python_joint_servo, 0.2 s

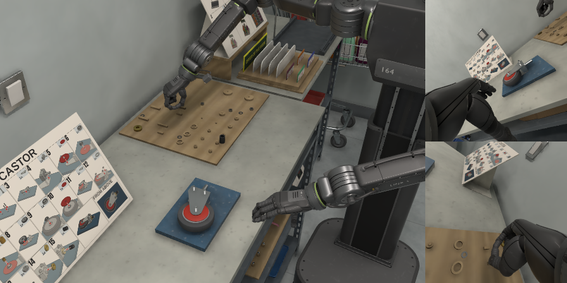R joints 75 108 -111 91 67 -21 39, 309 -664 109, 0 0 -100, 82 -57 0, 0, tips 15 34 90, 16 43 92, 6 38 54, -8 36 48, -18 34 44. L joints 74 1 -102 55 103 -18 -23, 588 -168 117, 12 -27 -96, -41 87 -29, 81, tips 13 10 103, 18 -89 104, 3 -90 105, -11 -90 102, -24 -88 86. Torso joints 836. Base. Camera 1316 100 938, -68 -41 -61, -52 85 0
right.servo_j([1.311, 1.880, -1.936, 1.591, 1.162, -0.367, 0.682])
right.gripper.move(0.000)
right.move_thumb(0.015, 0.034, 0.090)
right.move_index(0.016, 0.043, 0.092)
right.move_middle(0.006, 0.038, 0.054)
right.move_ring(-0.008, 0.036, 0.048)
right.move_little(-0.018, 0.034, 0.044)
left.servo_j([1.291, 0.014, -1.776, 0.965, 1.799, -0.321, -0.410])
left.gripper.move(0.081)
left.move_thumb(0.013, 0.010, 0.103)
left.move_index(0.018, -0.089, 0.104)
left.move_middle(0.003, -0.090, 0.105)
left.move_ring(-0.011, -0.090, 0.102)
left.move_little(-0.024, -0.088, 0.086)
torso.move(0.836)
base.move(0.000, 0.000, 0.000)

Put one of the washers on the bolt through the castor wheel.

right.servo_j([1.413, 1.852, -2.037, 1.630, 0.847, -0.490, 1.121])
right.move_thumb(0.015, 0.032, 0.090)
right.move_index(0.016, 0.046, 0.091)
right.move_middle(0.006, 0.037, 0.057)
right.move_ring(-0.008, 0.036, 0.049)
right.move_little(-0.018, 0.034, 0.045)
left.servo_j([1.289, 0.013, -1.773, 0.962, 1.801, -0.323, -0.415])
